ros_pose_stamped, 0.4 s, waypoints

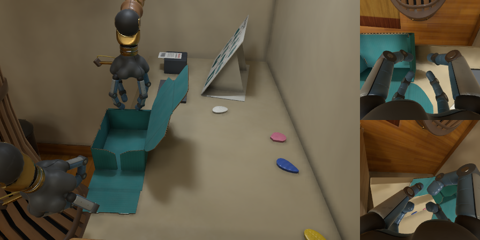R 365 -414 47, 26 50 -83, 39 73 56, 15, tips 0 0 179, 34 0 132, 0 35 132, -34 0 132. L 468 15 103, -1 -3 -100, -67 74 -2, 57, tips 0 39 179, 39 1 179, 0 -37 179, -39 0 179. Base. Camera 601 -1043 689, 4 85 -53, 100 -2 3
right_pose: {position: {x: 0.3651, y: -0.4136, z: 0.0474}, orientation: {x: 0.233, y: 0.927, z: 0.286, w: 0.070}}
right_gripper: {position: 0.0147}
right_thumb: {thumb_x: 0.0000, thumb_y: 0.0003, thumb_z: 0.1788}
right_index: {index_x: 0.0345, index_y: 0.0001, index_z: 0.1324}
right_middle: {middle_x: -0.0004, middle_y: 0.0346, middle_z: 0.1322}
right_ring: {ring_x: -0.0341, ring_y: 0.0000, ring_z: 0.1325}
left_pose: {position: {x: 0.4684, y: 0.0145, z: 0.1031}, orientation: {x: 0.358, y: -0.933, z: 0.014, w: 0.008}}
left_gripper: {position: 0.0570}
left_thumb: {thumb_x: 0.0000, thumb_y: 0.0392, thumb_z: 0.1791}
left_index: {index_x: 0.0385, index_y: 0.0006, index_z: 0.1790}
left_middle: {middle_x: -0.0003, middle_y: -0.0375, middle_z: 0.1788}
left_ring: {ring_x: -0.0388, ring_y: 0.0002, ring_z: 0.1790}
base: {forward: 0.0000, left: 0.0000, turn_left: 0.000}

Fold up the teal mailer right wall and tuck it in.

right_pose: {position: {x: 0.3738, y: -0.4129, z: -0.0080}, orientation: {x: 0.230, y: 0.928, z: 0.283, w: 0.068}}
right_gripper: {position: 0.0145}
right_thumb: {thumb_x: 0.0000, thumb_y: -0.0004, thumb_z: 0.1781}
right_index: {index_x: 0.0350, index_y: -0.0005, index_z: 0.1329}
right_middle: {middle_x: -0.0004, middle_y: 0.0346, middle_z: 0.1328}
right_ring: {ring_x: -0.0341, ring_y: 0.0000, ring_z: 0.1324}
left_pose: {position: {x: 0.4686, y: 0.0163, z: 0.0872}, orientation: {x: 0.360, y: -0.933, z: -0.001, w: -0.001}}
left_gripper: {position: 0.0672}
left_thumb: {thumb_x: 0.0000, thumb_y: 0.0398, thumb_z: 0.1791}
left_index: {index_x: 0.0433, index_y: -0.0058, index_z: 0.1827}
left_middle: {middle_x: 0.0065, middle_y: -0.0477, middle_z: 0.1819}
left_ring: {ring_x: -0.0394, ring_y: 0.0003, ring_z: 0.1791}
base: {forward: -0.0001, left: 0.0000, turn_left: 0.000}
